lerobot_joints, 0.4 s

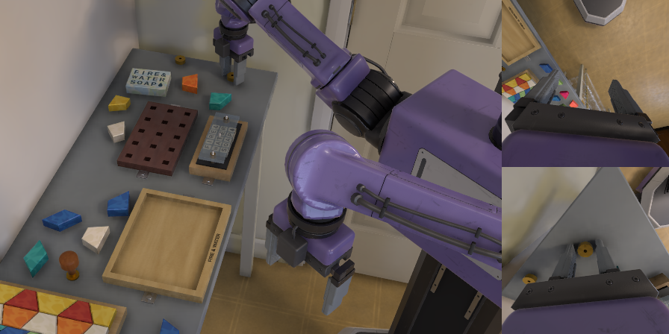R joints 152 54 -101 89 65 -61 -117, -40 -717 18, 0 0 -100, -1 100 0, 38. L joints 132 5 76 82 99 108 -143, 418 -68 279, 0 0 -100, 0 100 0, 94. Torso joints 727. Camera 821 213 973, -50 -49 -71, -73 68 5
{"right_j1.pos": 152.0, "right_j2.pos": 54.2, "right_j3.pos": -101.1, "right_j4.pos": 89.4, "right_j5.pos": 65.1, "right_j6.pos": -61.3, "right_j7.pos": -116.9, "right_grip.pos": 41, "left_j1.pos": 132.5, "left_j2.pos": 4.9, "left_j3.pos": 76.4, "left_j4.pos": 81.7, "left_j5.pos": 98.5, "left_j6.pos": 107.9, "left_j7.pos": -143.3, "left_grip.pos": 100, "t1.pos": 727.3}

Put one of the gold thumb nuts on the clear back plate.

{"right_j1.pos": 152.1, "right_j2.pos": 53.8, "right_j3.pos": -101.5, "right_j4.pos": 89.4, "right_j5.pos": 65.1, "right_j6.pos": -62.0, "right_j7.pos": -116.4, "right_grip.pos": 0, "left_j1.pos": 132.5, "left_j2.pos": 4.9, "left_j3.pos": 76.4, "left_j4.pos": 81.7, "left_j5.pos": 98.5, "left_j6.pos": 107.9, "left_j7.pos": -143.3, "left_grip.pos": 100, "t1.pos": 727.3}
